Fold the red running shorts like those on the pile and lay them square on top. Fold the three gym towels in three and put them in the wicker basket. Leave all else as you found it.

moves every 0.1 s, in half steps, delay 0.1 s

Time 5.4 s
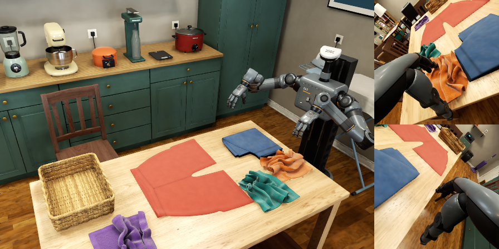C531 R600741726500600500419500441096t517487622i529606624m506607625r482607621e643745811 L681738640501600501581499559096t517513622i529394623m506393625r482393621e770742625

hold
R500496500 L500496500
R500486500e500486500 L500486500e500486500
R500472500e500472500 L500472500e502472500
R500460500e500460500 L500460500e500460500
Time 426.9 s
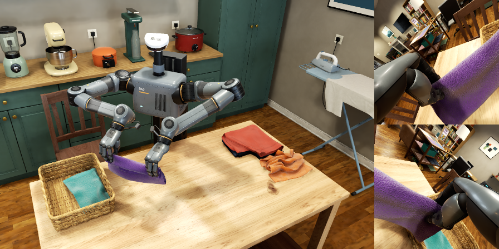C531 R424718540492599486456484412010t519524624i524551625m506550626r487547620e363681624 L473719518492599486545516588010t514476623i524450625m506449626r487450622e562650589

R581510475500490498500e554504459 L589512494500490500500e552532547
R578514479500490500500e556506461 L587514496502490498500
R576514481500490500500e555504465 L583514498502490498500
R570518486500490498500e547506474 L574516501502490498500
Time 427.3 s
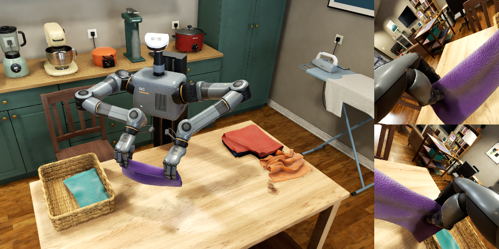C531 R442721535493599486462485409010t519524624i524551625m506550626r487547620e375682615 L492722517494599486538515591010t514476623i524450625m506449626r487450622e573655599

R563516492500490498500 L568518502502490498500
R555518497500490498500 L558520505502490498500
R546522502502490500500 L551522511500490498500
R537528513502492500500 L541526518500492500500
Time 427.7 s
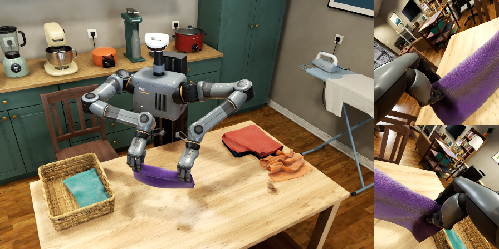C531 R455725534495599486468486406010t519524624i524551625m506550626r487547620e385684610 L506726518495599487532514594010t514476623i524450625m506449626r487450622e579659607

R530534523 L532534525
R521548536 L523548534
R514562543500498500500e495528506 L516562542500498498500
R510576545e491534509 L508574545
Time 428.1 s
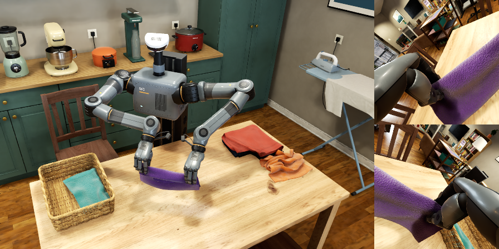C531 R461734539495599487470486406010t520524624i524551625m506550626r487547620e388688609 L512735524496599487530514594010t514476623i524450625m506449626r487450622e582661614

R504580541e493536509 L504580541
R501582528e495534510 L502580526
R499578512e499532508 L499578510
R493572489e506530505 L495574489e481510442
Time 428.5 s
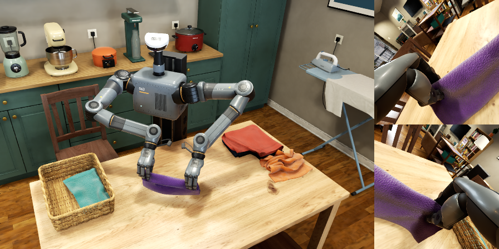C531 R462750547495599487471486405010t520524624i524551625m506550626r487547620e387695610 L513751531497599486529514595010t514476623i524450625m506449626r487450622e581662612

R489568469e510526503 L489568469502500500500e474518433
R482558452502498498500e512518501 L483564450506500501500
R479548442504498498500e516512498 L479550440506500501500
R481538446506500497500 L483538446506500499500
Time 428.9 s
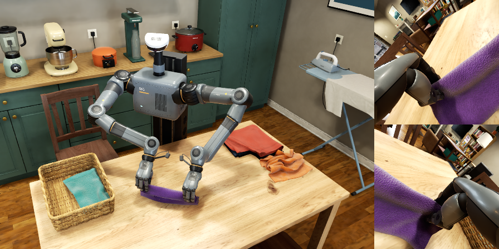C531 R461763541496599488471487405010t520524624i524551625m506550626r487547620e389701611 L511764525497599488529512595010t514476623i524450625m506449626r487450622e576665598

R486534459506500497500 L488534461504500498500
R490526473504500498500 L492526473504498498500
R494520483504500498500 L496522484504498498500
R497510490 L499512492
